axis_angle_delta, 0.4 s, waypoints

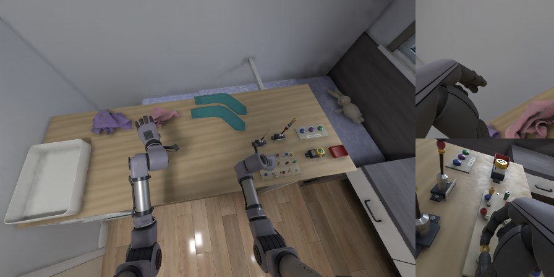R 454 -344 841, 34 0 -94, -13 -99 -4, 1, tips 15 34 108, 22 56 110, 5 45 63, -12 42 56, -28 39 52. L 606 209 1017, 52 24 -82, -80 -21 -57, 96, tips 15 12 123, 26 -105 124, 5 -106 125, -16 -106 122, -40 -102 103. Base. Camera 221 -7 1673, 43 -5 -90, -12 -99 0

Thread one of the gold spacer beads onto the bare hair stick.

right position: 2.0 -0.2 8.0; rotation: 0.06 -0.20 0.98 0.3; gripper: 0.1; thumb: 0.2 0.5 -0.2; index: 0.0 -0.6 -0.3; middle: 0.0 0.0 0.0; ring: 0.0 0.0 0.0; little: 0.0 0.0 0.0
left position: 0.0 0.0 -0.1
base: 0.0 0.0 0.0
